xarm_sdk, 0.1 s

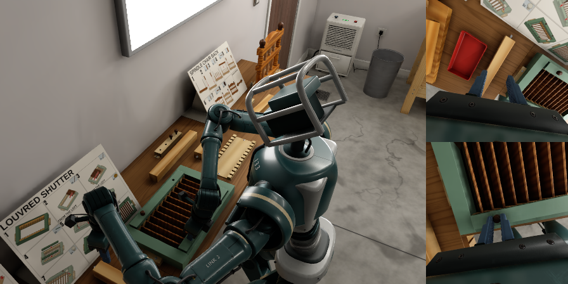R 280 178 65, 26 0 -96, -1 -100 0, 15. L 410 414 185, 1 0 -100, 27 -96 0, 43. Base. Camera -104 829 1075, 34 -70 -63, -89 -46 3
right.set_servo_cartesian([279.6, 177.9, 65.2, -179.9, -15.3, -0.4])
right.set_gripper_position(120)
left.set_servo_cartesian([409.9, 413.9, 185.1, -179.9, -0.4, 15.5])
left.set_gripper_position(331)
base.move(0.0, 0.0, 0.0)

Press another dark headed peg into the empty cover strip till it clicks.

right.set_servo_cartesian([279.5, 177.1, 65.1, -180.3, -15.2, -0.3])
right.set_gripper_position(4)
left.set_servo_cartesian([410.0, 413.7, 185.4, -179.9, -0.4, 15.5])
base.move(-0.2, -0.1, 0.0)
